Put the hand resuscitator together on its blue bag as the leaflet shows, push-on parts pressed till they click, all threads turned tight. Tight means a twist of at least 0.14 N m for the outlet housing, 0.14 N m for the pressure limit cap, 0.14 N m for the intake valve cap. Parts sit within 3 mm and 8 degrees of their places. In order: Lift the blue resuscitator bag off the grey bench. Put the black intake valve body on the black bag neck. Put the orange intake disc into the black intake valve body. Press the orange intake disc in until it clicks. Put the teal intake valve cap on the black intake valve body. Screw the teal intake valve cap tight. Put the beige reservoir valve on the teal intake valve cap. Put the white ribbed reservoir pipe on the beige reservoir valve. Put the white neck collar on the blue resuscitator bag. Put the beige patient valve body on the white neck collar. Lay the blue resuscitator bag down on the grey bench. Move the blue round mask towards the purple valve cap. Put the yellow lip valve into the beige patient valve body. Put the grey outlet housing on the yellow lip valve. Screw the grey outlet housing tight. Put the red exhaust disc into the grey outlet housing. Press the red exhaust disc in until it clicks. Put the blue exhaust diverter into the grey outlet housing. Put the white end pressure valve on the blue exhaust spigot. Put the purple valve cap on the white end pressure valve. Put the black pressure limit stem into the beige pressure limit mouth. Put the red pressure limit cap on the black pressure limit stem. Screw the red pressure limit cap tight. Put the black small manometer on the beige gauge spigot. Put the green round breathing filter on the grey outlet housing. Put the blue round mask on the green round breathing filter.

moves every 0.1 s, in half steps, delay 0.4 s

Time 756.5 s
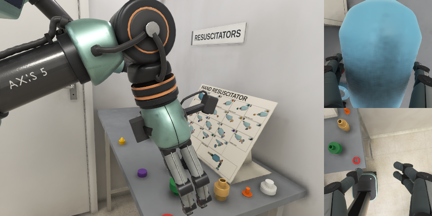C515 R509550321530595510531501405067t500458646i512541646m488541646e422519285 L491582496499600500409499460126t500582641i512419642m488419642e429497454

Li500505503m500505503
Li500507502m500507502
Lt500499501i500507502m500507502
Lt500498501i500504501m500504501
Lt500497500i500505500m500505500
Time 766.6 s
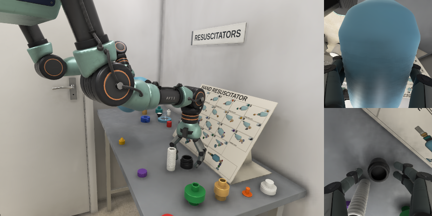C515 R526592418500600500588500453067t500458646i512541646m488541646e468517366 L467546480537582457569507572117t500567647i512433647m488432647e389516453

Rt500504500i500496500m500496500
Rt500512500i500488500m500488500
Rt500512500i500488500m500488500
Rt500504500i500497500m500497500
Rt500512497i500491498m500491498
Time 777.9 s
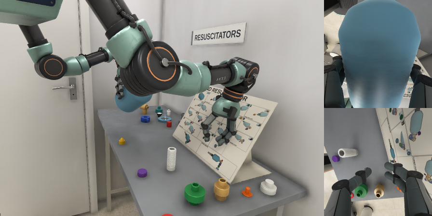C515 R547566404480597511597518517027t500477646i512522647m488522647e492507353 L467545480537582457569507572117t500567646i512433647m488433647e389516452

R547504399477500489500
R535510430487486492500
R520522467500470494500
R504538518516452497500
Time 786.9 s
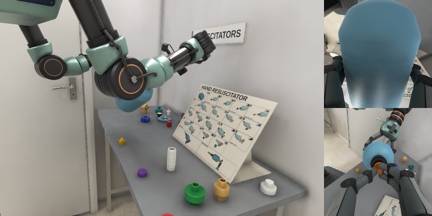C515 R494522455438553557544463582000t500491645i512509647m488508646e475514369 L467545480537582457569507572117t500567646i512433647m488433647e389516452

R491506505
R491506503
R489504504
R491504503
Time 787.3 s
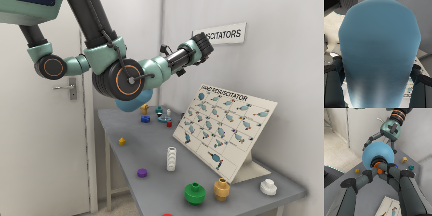C515 R493524456438553558543462582000t500491645i512509647m488508646e473514369 L467545480537582457569507572117t500567646i512433647m488433647e389516452

R499498498 L497496499
R501496496
hold
hold
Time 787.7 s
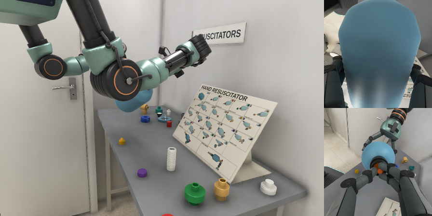C515 R492525457438553558544462582000t500491645i512508647m488508646e472515370 L467546480537582457569507572117t500567646i512433647m488433647e389516452

hold
hold
Rt500498500i500502500m500499500
Rm500499500
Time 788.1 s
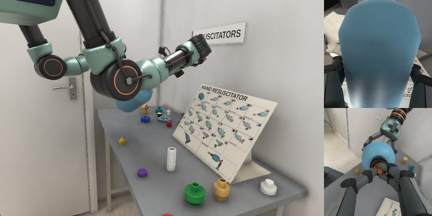C515 R492525457438553558544462582000t500491645i512508647m488508646e472515370 L467546480537582457569507572117t500567646i512433647m488433647e389516453

Ri500502500m500499500 L499498498
Rt500498500i500502500
Rt500498500
Rt500498500i500502500
Rt500498500i500502500
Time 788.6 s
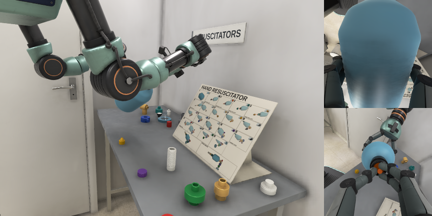C515 R492525457438553558544462582002t500490645i512510647m488508646e472515370 L467546480537582457569507572117t500567646i512433647m488433647e389516453

hold
Rt500497500i500502500
Ri500502500
hold
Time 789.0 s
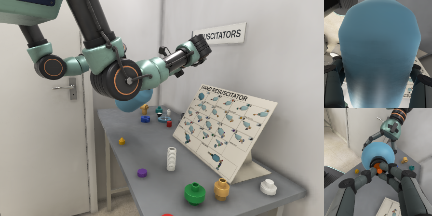C515 R492525457438553558544462582004t500489645i512512647m488508646e472515370 L467546480537582457569507572117t500567646i512433647m488433647e389516453

Rt500497500
Rt500497500
hold
R497500497
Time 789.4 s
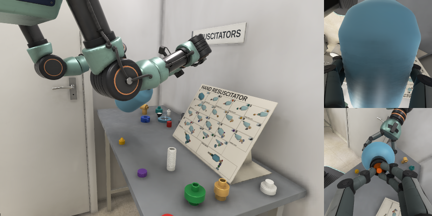C515 R492525457438553558543462582007t500486645i512514647m488508646e472515370 L467546480537582457569507572117t500567646i512433647m488433647e389516453

hold
hold
hold
hold
R502492495i500501500m500510500
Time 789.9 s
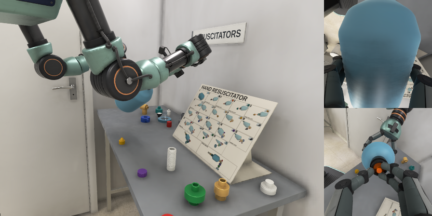C515 R492525457438553558544462582011t500483645i512514647m488508646e472515370 L467546480537582457569507572117t500567646i512433647m488433647e389516453

R507488491m500512500
R512484487i500501500m500509500
R512486487i500501500m500502500
R511486500497498499500
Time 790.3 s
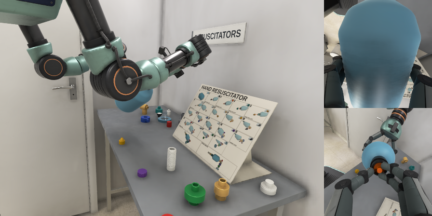C515 R492525456438553558544462582011t500483645i512514647m488508646e472515370 L467546480537582457569507572117t500567646i512433647m488433647e389516453

R510486516497498497500
R507486521497498497500
R506490517497500497500
R503494509
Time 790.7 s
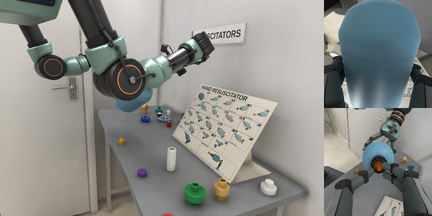C515 R494523455438553558543462582017t500483645i512515647m488518646e474514369 L467546480537582457569507572117t500567646i512433647m488433647e389516453

hold
hold
hold
hold
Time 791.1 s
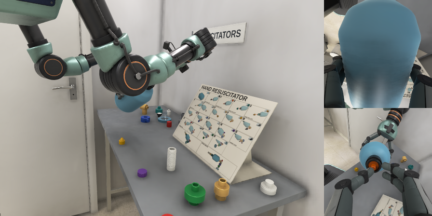C515 R496521458438556555542464583016t500483645i512516647m488516646e477512373 L467546480537582457569507572117t500567646i512433647m488433647e389516452

hold
hold
R494500500
R492502503
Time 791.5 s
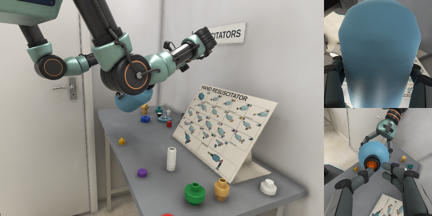C515 R497520458438556556542464583016t500483645i512516647m488516646e477512374 L467546480537582457569507572117t500567646i512433647m488433647e389516452

R491504503
R493504505
R492504503
R491504505t500500501
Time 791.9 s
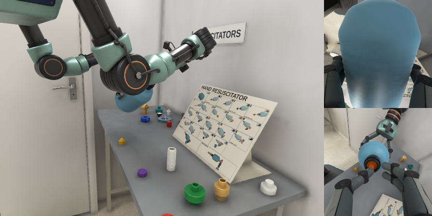C515 R496521459438556556542464583016t500483645i512516647m488516646e477512374 L467546480537582457569507572117t500567646i512433647m488433647e389516452

R489506506
R489506506t500499501
R487506507
R486508509t500498502
